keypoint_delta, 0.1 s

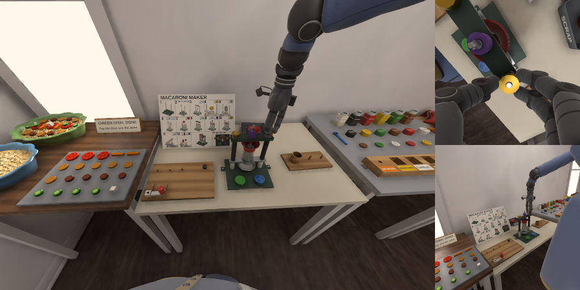R 211 348 474, -1 100 1, 56 0 83, 22, tips 0 -23 176, 15 21 178, -15 21 178. Head 8 42. Camera 588, 0 67 74, 100 0 0

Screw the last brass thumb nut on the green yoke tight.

R500499501500500520499500480t500512496i500492497m500491497
